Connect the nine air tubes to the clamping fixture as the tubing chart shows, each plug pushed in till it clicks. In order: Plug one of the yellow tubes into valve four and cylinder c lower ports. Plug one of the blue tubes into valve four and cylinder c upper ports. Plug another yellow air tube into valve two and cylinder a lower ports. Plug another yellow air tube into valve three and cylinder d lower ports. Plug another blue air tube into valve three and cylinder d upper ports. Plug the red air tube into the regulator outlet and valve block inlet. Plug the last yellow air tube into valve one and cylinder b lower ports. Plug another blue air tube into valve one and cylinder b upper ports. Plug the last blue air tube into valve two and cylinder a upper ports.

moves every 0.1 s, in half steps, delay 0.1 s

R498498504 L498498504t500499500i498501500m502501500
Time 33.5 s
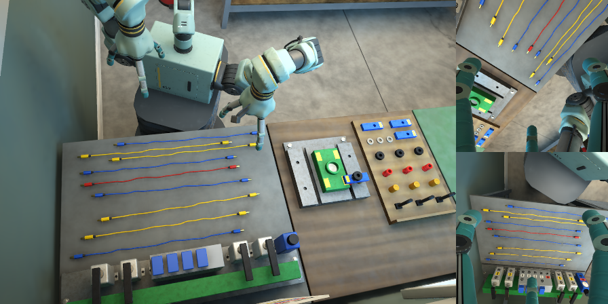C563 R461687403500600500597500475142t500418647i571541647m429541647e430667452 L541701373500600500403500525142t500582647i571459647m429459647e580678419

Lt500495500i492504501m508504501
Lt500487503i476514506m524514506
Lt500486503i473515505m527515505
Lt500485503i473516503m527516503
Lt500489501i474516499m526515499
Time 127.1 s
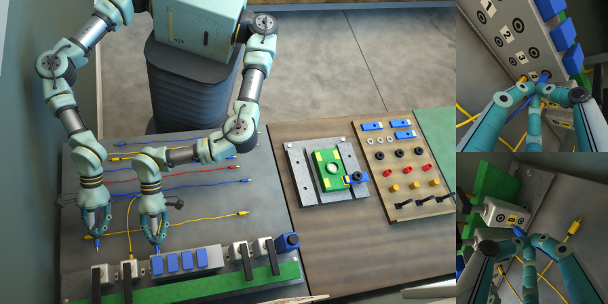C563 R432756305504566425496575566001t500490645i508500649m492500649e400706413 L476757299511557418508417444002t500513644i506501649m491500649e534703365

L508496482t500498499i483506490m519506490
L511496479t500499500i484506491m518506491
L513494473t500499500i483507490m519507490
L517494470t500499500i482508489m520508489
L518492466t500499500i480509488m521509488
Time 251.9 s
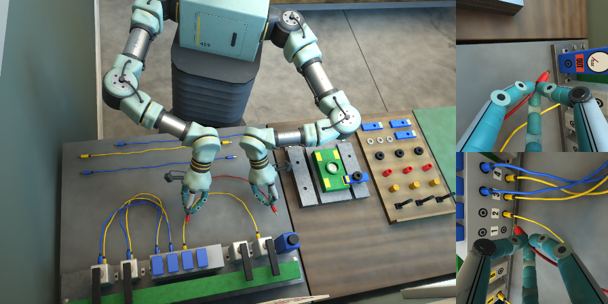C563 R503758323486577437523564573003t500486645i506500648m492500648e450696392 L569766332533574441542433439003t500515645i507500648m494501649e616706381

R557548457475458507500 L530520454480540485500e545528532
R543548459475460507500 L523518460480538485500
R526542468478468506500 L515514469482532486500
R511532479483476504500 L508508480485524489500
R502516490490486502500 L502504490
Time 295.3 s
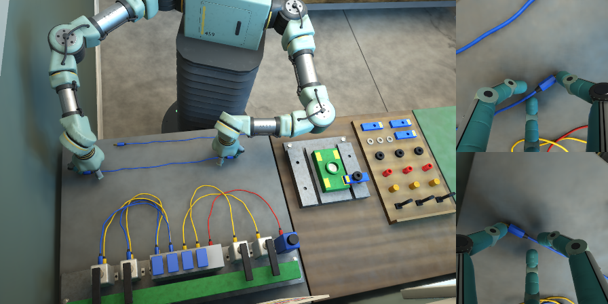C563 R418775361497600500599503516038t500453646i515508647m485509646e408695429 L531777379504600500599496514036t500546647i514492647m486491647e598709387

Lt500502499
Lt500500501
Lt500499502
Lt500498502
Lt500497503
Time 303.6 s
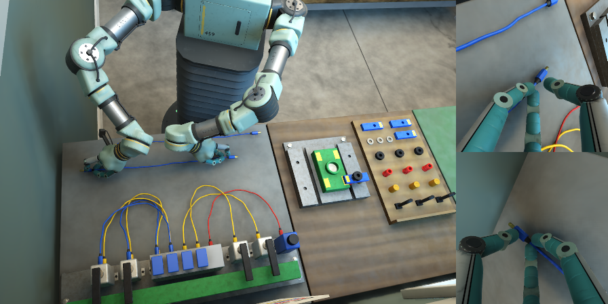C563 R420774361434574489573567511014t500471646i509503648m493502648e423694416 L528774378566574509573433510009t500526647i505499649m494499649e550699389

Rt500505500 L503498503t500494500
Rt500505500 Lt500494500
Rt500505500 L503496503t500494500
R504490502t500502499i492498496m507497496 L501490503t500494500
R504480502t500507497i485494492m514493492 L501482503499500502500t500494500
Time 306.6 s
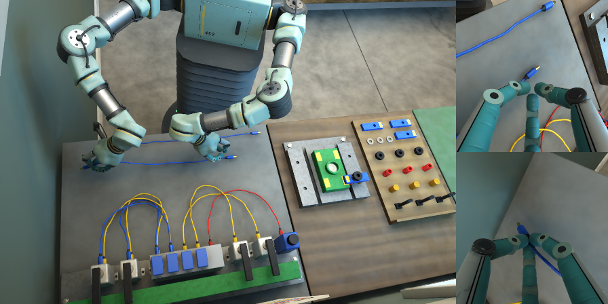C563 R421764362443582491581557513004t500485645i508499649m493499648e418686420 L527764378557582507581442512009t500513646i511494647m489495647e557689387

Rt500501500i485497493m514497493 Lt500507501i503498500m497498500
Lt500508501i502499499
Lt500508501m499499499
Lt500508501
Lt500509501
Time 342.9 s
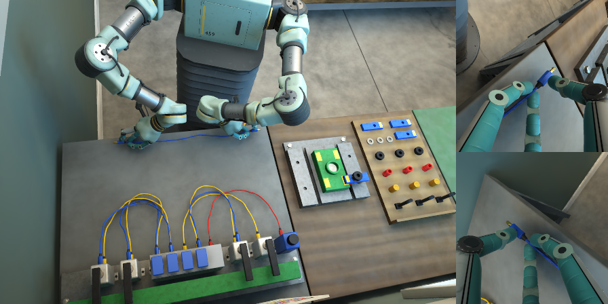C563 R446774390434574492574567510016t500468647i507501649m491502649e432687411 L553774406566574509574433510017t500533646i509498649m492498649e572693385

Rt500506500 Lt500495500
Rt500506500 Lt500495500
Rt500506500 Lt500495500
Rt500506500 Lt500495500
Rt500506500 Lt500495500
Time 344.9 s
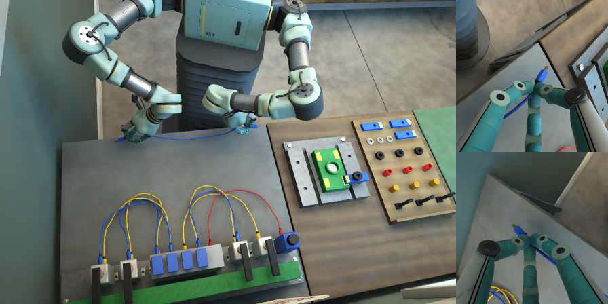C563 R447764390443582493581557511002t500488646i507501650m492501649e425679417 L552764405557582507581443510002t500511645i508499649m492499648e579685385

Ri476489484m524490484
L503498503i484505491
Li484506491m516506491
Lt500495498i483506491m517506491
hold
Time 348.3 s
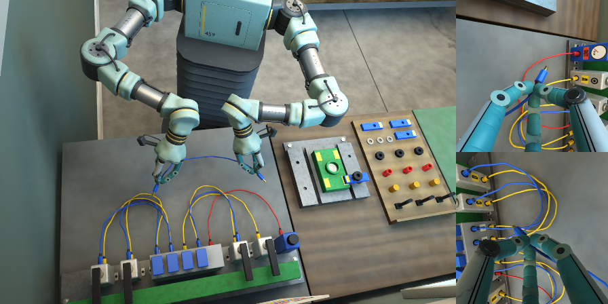C563 R478746343472581449544558568001t500488646i506501649m492500649e435689410 L553751354534581452554441440001t500510645i508499649m492499649e603699387

R555516404480458507500 L509508400480546490500
R553520409480458507500 L510510404479546489500e530588528
R545522417477458508500 L508510412477546488500e528570527
R540524424477460508500 L505512420476546490500
R530528432475460509500 L506514429476546490500
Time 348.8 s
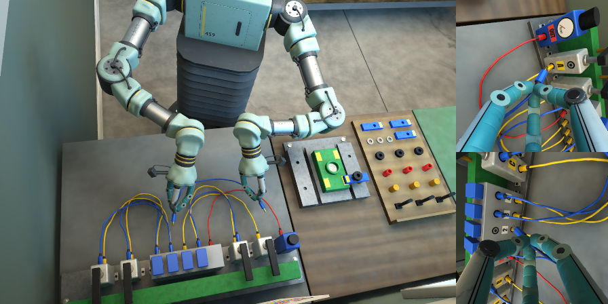C563 R490750322487573433521568570001t500488646i506501649m492500649e444700406 L555753332521571433528430434001t500510645i508499649m492499649e609718392

R525530441475462507500 L504514439476544490500
R514526456478468506500 L503514456478538491500
R510520472483476504500 L499508471483530493500
R503510488488484502500 L499504487489518495500
hold
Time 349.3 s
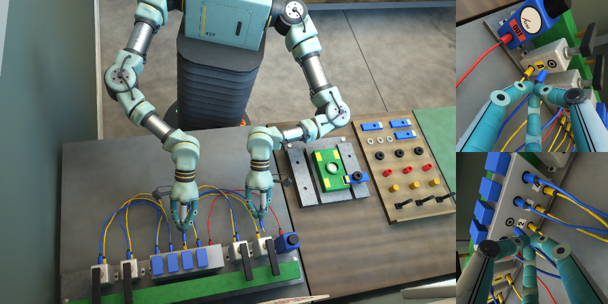C563 R496756309501561421500579561001t500488646i506501649m492500649e447707406 L556756319505559420505419441001t500510645i508499649m492499649e617721396

hold
hold
hold
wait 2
L497496503
R496496505 L495496502
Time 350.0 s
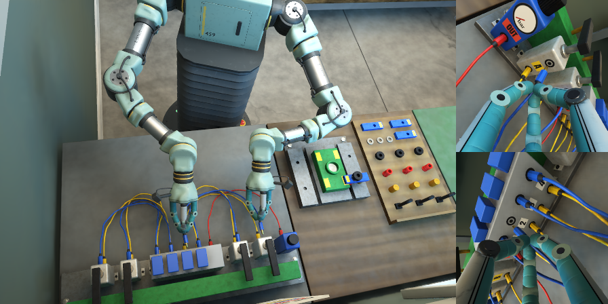C563 R496756308504559420498580559001t500488646i506501649m492500649e446709407 L556757318503557418502418443001t500510645i508499649m492499649e618722397

hold
hold
hold
hold
R499492497499506502500 L505490498502500501500
R498490490497510501500 L510486491504500502500
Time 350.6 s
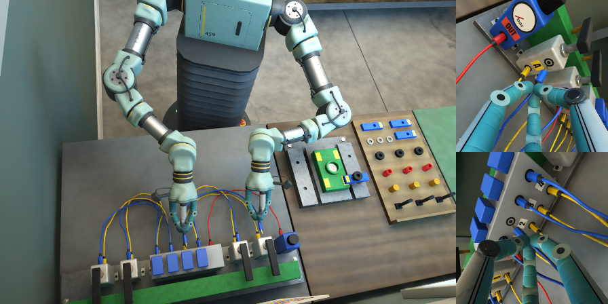C563 R495756309504559420498580559001t500488646i506501649m492500649e445708407 L556756318503557418502418443001t500510645i508499649m492499649e618722397

R500492489498510499500 L509488489
R502496490 L502496490
R505502493 L495502491
R503502493 L492504492
R504504495 L493504495
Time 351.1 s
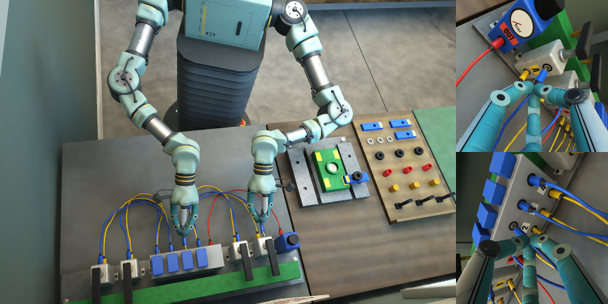C563 R496756306500559419501581559001t500488646i506501649m492500649e449709406 L557756316502559419503419441001t500510645i508499649m492499649e618720396

R504502495 L493504495
R502500494 L499500493
R500498494 L501498492
R499496493 L503494493
R499494493m524490485 L504492495
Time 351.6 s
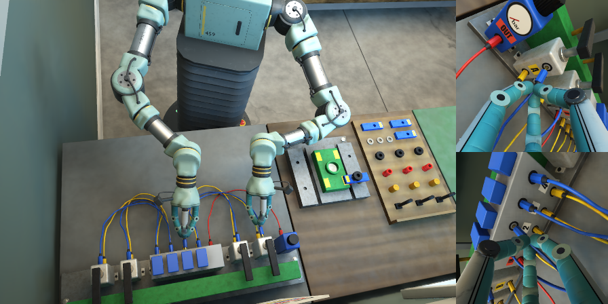C563 R496757305500559419501581559001t500489646i506501649m492501649e451709405 L556757314502559419503419441001t500510645i508499649m492499649e616721396

R498494495t500508496i480491487m521492488 L504492495
Rt500509495i479490486m522491486
Rt500510495i477490485m523491485 L503494497500500500500
Rt500511495i476489484m524490485
hold
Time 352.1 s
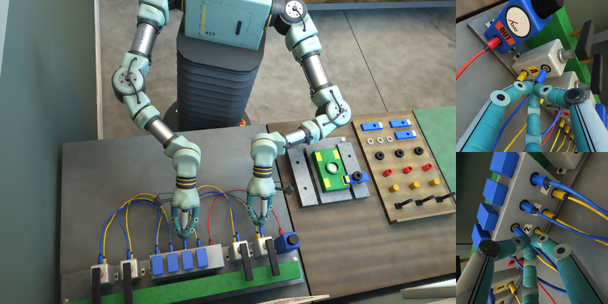C563 R496756304500559419501581559001t500489645i507501649m492501649e452709405 L556756314502559419503419441001t500510645i508499649m492499649e617720396

hold
R500498494t500512493i474488481m526489482 L501498492
R502498490m527488482 L502498486
R502498484i474487481 L503498482
R504496480t500508496i477489484m524490485 L507494477
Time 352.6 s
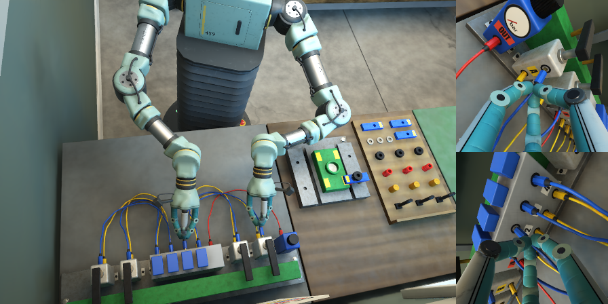C563 R496756303500559419501581559000t500492644i507501649m492501649e452709405 L556756313502559419502419441001t500510644i508499649m492499649e616720396

R504494476t500503499i482492489m518493490 L509494478
R504494474t500500501i485494492m514495492 L512492472
R505494472 L513494469
R503494471 L513494469
L514496471
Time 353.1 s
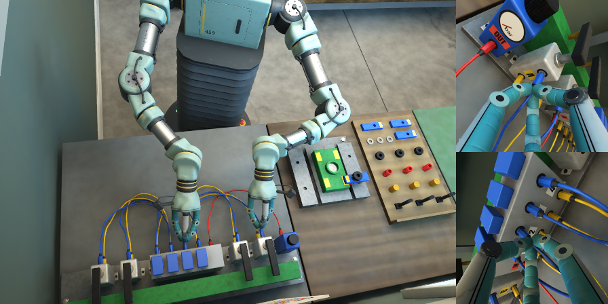C563 R497755301500559419501581559000t500494644i507504650m492504649e457709404 L557755311501559420502420441001t500509644i506496649m491497649e616719395

hold
R502498479497500501500 L508498480
Ri483489491m514490493
Rt500501499i482488489m515489491
Rt500502499i480488489m516488491
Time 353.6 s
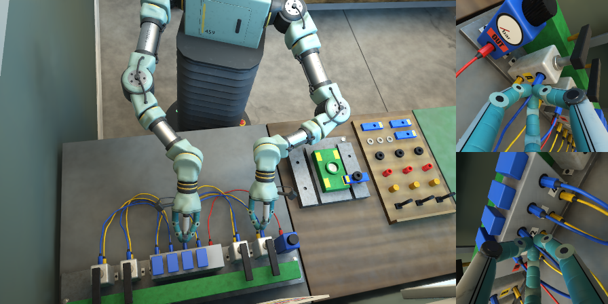C563 R497755300499559419501581559001t500493644i509506650m495506648e459709404 L557755310502560420502420441001t500509644i505495648m491496650e615719395

R499500487i479487487m516488489 L507500488
R496502498t500503498i478487486m517487489 L503502499t500499500
R495504507t500504498i477486486m518487488 L499504508
R494504515t500502499i480489489m515489491 L495506513
R494504515t500499500i484492492m511492494 L496504516
Rt500501500 Lt500499499
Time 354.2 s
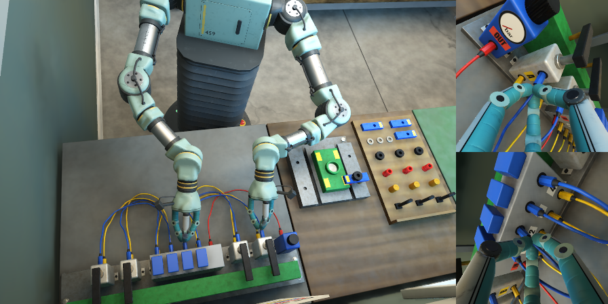C563 R497756301500559419501581559000t500492644i508502650m495503648e455709404 L557756311502559419503419441001t500509645i506497648m491498649e616720395

hold
hold
hold
hold
Lt500505498i503496500m498493500
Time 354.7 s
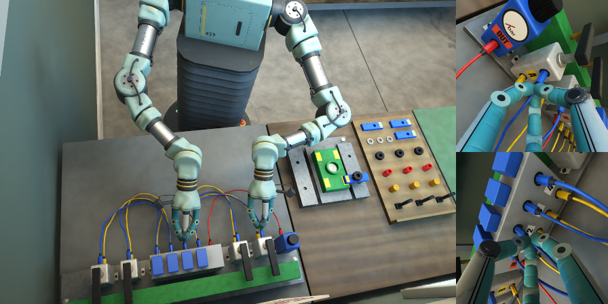C563 R497756302500558419501581558000t500490645i509501650m495501648e453709405 L557756312502559419503419441001t500511645i506499648m491500649e616720395

Lt500505499
Lt500506499
Lt500509501i503496500m497496500
Lt500511502i504497500m496497500
Lt500512503i504497500m496498500
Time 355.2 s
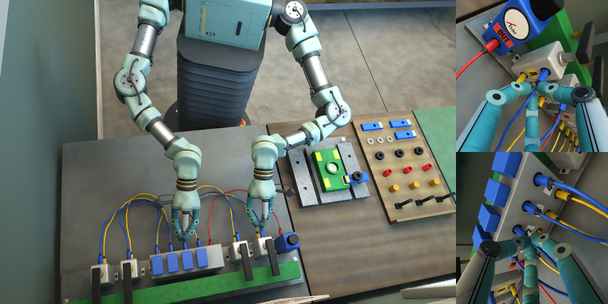C563 R497756302500558419501581558000t500490645i509501650m495501648e453709405 L557757312502559419503419441011t500518644i509495648m489494649e616720396

Lt500512503i504498500m496498500
Lt500512502i504498500m496498500
Lt500511500m497498499
L497496503t500510500i502499499m499499499
Lt500510499m501500498
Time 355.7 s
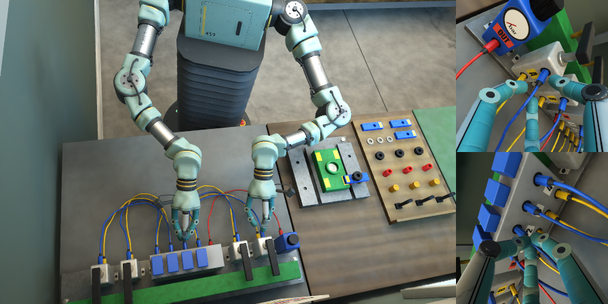C563 R497756302500558419501581558000t500490645i509501650m495501648e453709405 L557757312502559419503419441031t500536647i514492648m484491649e616720396

hold
Lm501501499
Lt500502500
Rt500495499i502506500m497504500
hold
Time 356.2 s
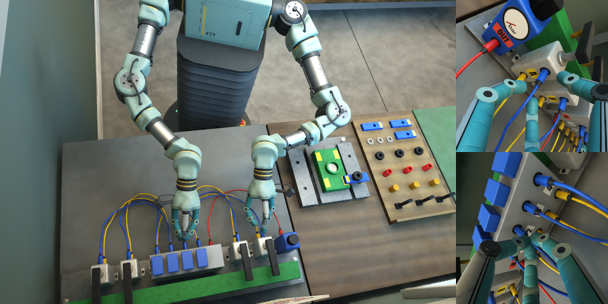C563 R497756302500558419501581558000t500490645i509501650m495501648e453709405 L557757312502559419503419441038t500546646i515492647m485491647e616720396

Rt500494499i502505500
R500496506t500493500i503504500m496503500
Rt500491501i504502500m496503500
Rt500489502i504502500m496503500
Rt500488502i504502500m496503500
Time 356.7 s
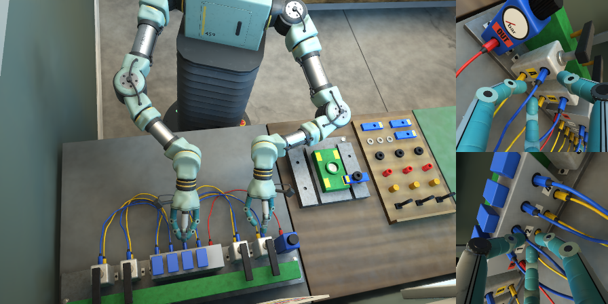C563 R496756303499559419501581559015t500479645i512507650m490506648e453709405 L557756312502559419503419441038t500547647i515492647m485491647e616720396

Rt500488502i504502500m496502500
Rt500489502i504503500m496502500
Rt500489500i504502499m497501499
Rt500490500i502501499m499501499
Rt500490499i500500498
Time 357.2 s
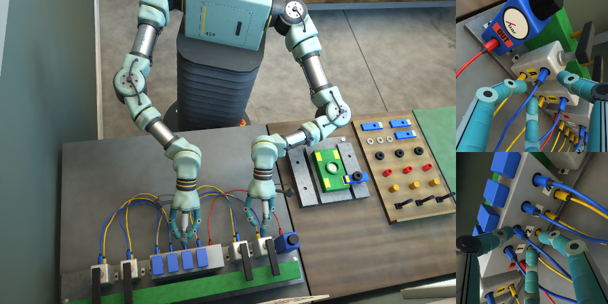C563 R496756302499559419501581559034t500462647i517510649m486508647e453709405 L557757312502559419503419441038t500547647i515492647m485491647e616720396

Ri498499498
Ri497499498
R498494506t500511500i512507499m484509500 L498492504t500489500i514492500m486492500
R497478518502500501500t500503500i521512499m472516499 L498478516503500499500t500498500i524486500m477486500
R493456532504500500500t500496500i525514499m464521496 L494456530504500500500t500504500i526485500m475485500
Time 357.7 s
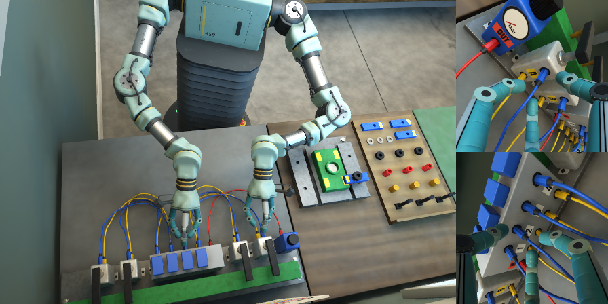C563 R497756303499559419501581559043t500459647i520512647m480511647e453709405 L557756312502559419503419441043t500542647i520489647m480488647e616720396

R489430552511498500500m468518495 L492432551509498499500t500508500
R481412566515496500500m477513495 L488416564514498502500
R474406574523492501500e441416512 L486406574522494500500
R465406574532488502500m504498502 L486406574530492502500i501499500
R457408567537484505500m512493504 L486408570536490502500
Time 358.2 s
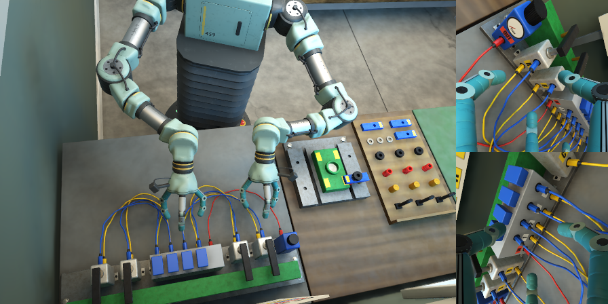C563 R494742314501566425499575566092t500452647i542524646m443533642e443699407 L555742323503566425504425434080t500548647i542476647m459476647e618713394

R455414557538482503500m514492504 L487414562538488503500
R463426543532482502500 L489426547532486502500
R472444530523484501500 L492442534523486501500
R486466518m502499501 L496464520515490500500
R492484510506494500500
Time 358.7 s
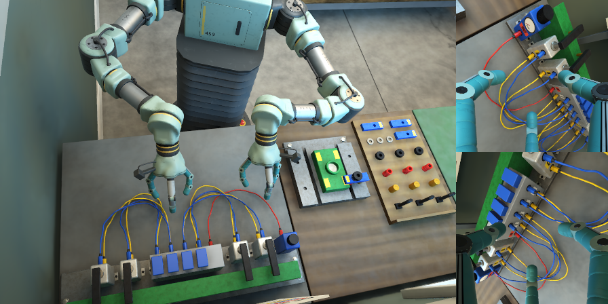C563 R486727324508581442488559580081t500452647i542524646m457525646e435683411 L553728334508581442512441420081t500549647i542475647m458476647e614696391

hold
hold
hold
L498496504
hold
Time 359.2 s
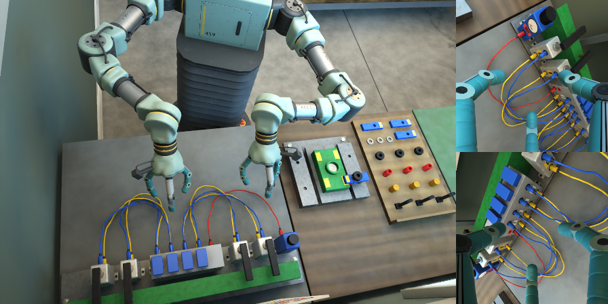C563 R486726324509582443487557581081t500452647i542524646m458524647e434682411 L553727335509582444513443419081t500549647i542475647m458476647e613693390

hold
hold
hold
hold
hold
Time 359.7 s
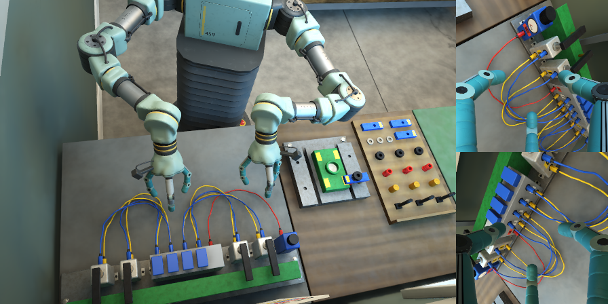C563 R486726324508582443487557581081t500452647i542524646m458524647e434682411 L553726335509582444513443419081t500549647i542475647m458476647e613693390

done
